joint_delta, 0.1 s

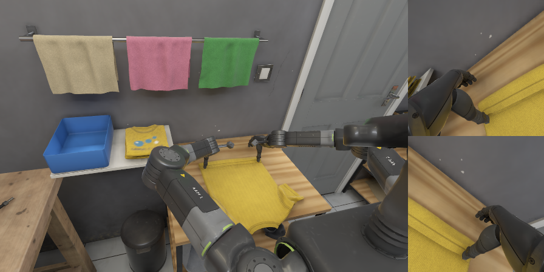R joints 100 26 -115 77 51 -45 76, 677 -141 34, 14 0 -99, 99 0 14, 90, tips 15 -6 125, 21 99 125, 4 99 125, -13 100 122, -28 99 105. L joints 101 26 -117 77 52 -44 76, 678 142 38, 15 0 -99, -99 1 -15, 90, tips 15 6 124, 21 -99 125, 4 -99 126, -13 -100 122, -28 -99 105. Torso joints 234. Base. Camera -74 375 731, 78 -24 -58, -25 -97 6

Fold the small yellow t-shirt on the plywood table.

R498499501498485502509499t500501499i500501500m499500501r500499500l500501500 L498499500499483500509501t500500500i500500500m501500500r500500500l500499500 B500500500
